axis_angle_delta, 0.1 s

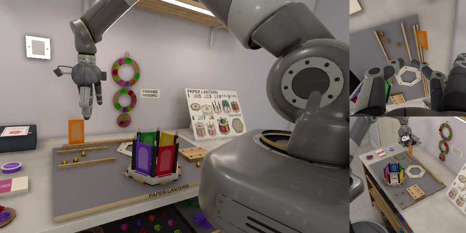R 732 -4 176, 5 -5 -100, 79 -61 7, 16, tips 0 -21 176, 30 122 159, 0 19 178, -30 121 160. Base. Camera 38 386 351, 58 -78 -21, -78 -61 10

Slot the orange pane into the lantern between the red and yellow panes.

position: 4.7 0.3 -0.8; rotation: 0.04 -0.01 1.00 11.0; gripper: 1.7; thumb: 0.0 0.0 0.0; index: 0.0 0.3 -0.3; middle: 0.0 0.0 0.0; ring: 0.0 0.4 -0.4
